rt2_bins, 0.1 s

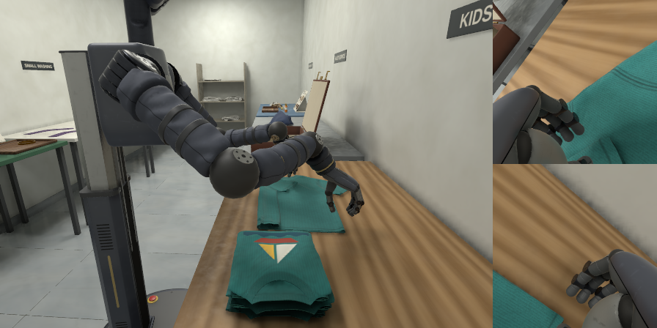R 609 -191 71, 0 0 -100, 98 -19 0, 32, tips 15 23 124, 21 70 125, 4 70 125, -13 70 122, -28 73 109. L 562 197 53, 0 0 -100, -63 -78 0, 25, tips 15 -27 124, 21 -67 125, 4 -67 125, -12 -68 122, -28 -70 109. Base. Camera 261 -907 443, 9 95 -29, 99 -10 -2

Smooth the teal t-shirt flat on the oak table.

0 128 128 128 128 128 128 170 128 128 128 128 128 128 128 128 128 128 128 128 128 128 128 128 128 126 128 128 128 189 128 128 128 128 128 128 128 128 128 128 128 128 128 128 128 128 128 128
